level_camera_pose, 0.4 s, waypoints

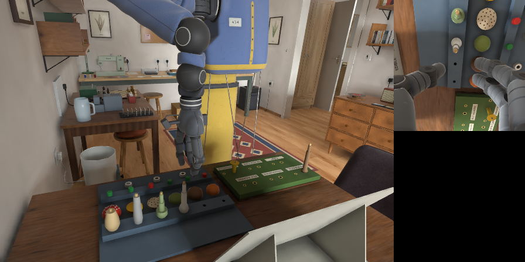R -10 354 632, 1 100 1, -38 -1 92, 46, tips 0 -35 177, 15 34 178, -15 33 178. Base. Camera 1293, 1 36 93, 100 -3 0
R497588408501600501462499592046t500500500i500500500m500500500 B500500500

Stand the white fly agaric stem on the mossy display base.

R493594402501600501462500593045m500500499
